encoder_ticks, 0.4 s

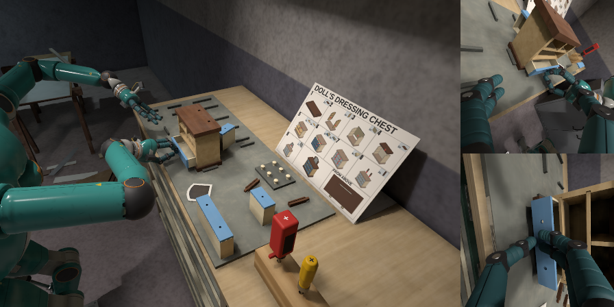R joints 102 36 -83 111 15 -78 103, 581 72 50, 83 27 -49, 52 -2 86, 3, tips 0 -10 146, 12 9 147, -12 9 147. L joints 53 93 -31 110 -44 31 -100, 552 230 126, 46 -76 -47, -45 -65 61, 110, tips 0 64 146, 12 -63 147, -12 -62 147. Torso joints 378. Base. Camera 392 -797 689, 36 72 -60, 89 -45 0
3206,2452,1109,3306,2216,1164,3216,3,0,-10,146,12,9,147,-12,9,147,2653,3108,1691,3300,1552,2402,907,110,0,64,146,12,-63,147,-12,-62,147,378,0,0,2048

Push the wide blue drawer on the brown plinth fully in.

3206,2455,1114,3286,2221,1185,3205,3,0,-11,146,12,10,146,-12,10,147,2653,3108,1691,3300,1552,2402,907,110,0,64,146,12,-63,147,-12,-63,147,378,0,0,2048
